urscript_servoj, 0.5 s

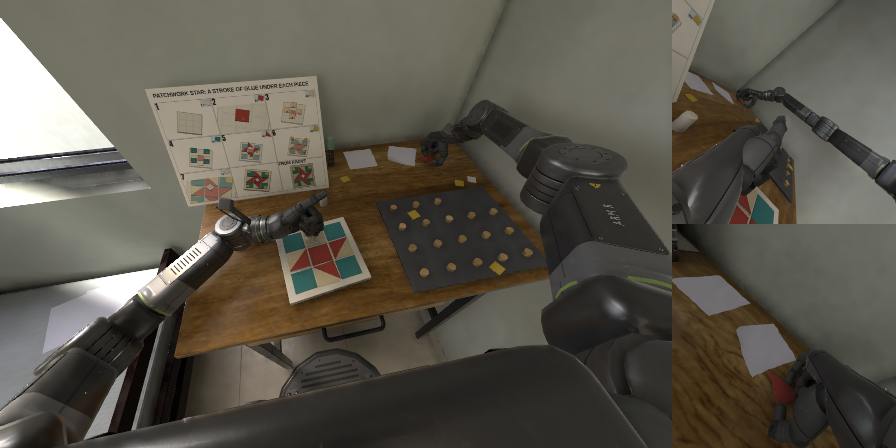R joints 83 41 -95 30 117 -48 -31, 656 -450 989, -2 6 -100, 98 21 0, 18, tips 17 24 107, 17 69 108, 6 44 72, -10 41 64, -21 40 57. L joints 36 30 -53 94 142 -50 -6, 347 -47 1088, -70 -71 5, -71 69 -14, 0, tips 54 -100 78, 23 -47 56, 6 -37 54, -12 -35 50, -28 -38 62. Torso joints 389. Base. Head -10 52. Camera 66 -15 1474, 60 -11 -79, -17 -98 0
servoj([1.4445, 0.7110, -1.6642, 0.5315, 2.0491, -0.8448, -0.5486]) # right
rq_move(208) # right
set_thumb([0.017, 0.024, 0.107]) # right
set_index([0.017, 0.069, 0.108]) # right
set_middle([0.006, 0.044, 0.072]) # right
set_ring([-0.010, 0.041, 0.064]) # right
set_little([-0.021, 0.040, 0.057]) # right
servoj([0.6285, 0.5285, -0.9336, 1.6434, 2.4781, -0.8789, -0.0992]) # left
rq_move(255) # left
set_thumb([0.054, -0.100, 0.078]) # left
set_index([0.023, -0.047, 0.056]) # left
set_middle([0.006, -0.037, 0.054]) # left
set_ring([-0.012, -0.035, 0.050]) # left
set_little([-0.028, -0.038, 0.062]) # left
set_torso([0.389])
set_base([0.000, 0.000, 0.0000])
set_head([-0.1758, 0.9079])

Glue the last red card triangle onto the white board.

servoj([1.4625, 0.7163, -1.6698, 0.5432, 2.0401, -0.8553, -0.5329]) # right
rq_move(248) # right
set_thumb([0.017, 0.027, 0.105]) # right
set_index([0.018, 0.064, 0.106]) # right
set_middle([0.006, 0.044, 0.067]) # right
set_ring([-0.010, 0.041, 0.059]) # right
set_little([-0.021, 0.041, 0.054]) # right
servoj([0.6174, 0.5236, -0.9118, 1.6285, 2.4656, -0.9008, -0.0899]) # left
set_index([0.023, -0.049, 0.055]) # left
set_middle([0.005, -0.041, 0.054]) # left
set_ring([-0.013, -0.037, 0.047]) # left
set_little([-0.029, -0.040, 0.060]) # left
set_base([0.000, 0.000, 0.0001])
set_head([-0.1742, 0.9053])
